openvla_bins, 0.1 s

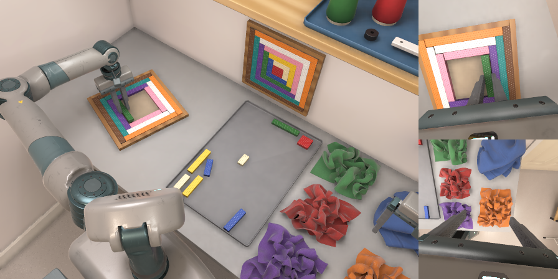R 458 252 912, 1 59 81, 72 56 -41, 128. L -331 -122 1493, 6 64 77, -83 45 -32, 21. Camera 1172, -1 -59 -81

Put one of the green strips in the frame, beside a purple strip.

128 128 128 128 128 128 255 128 129 129 133 125 130 0
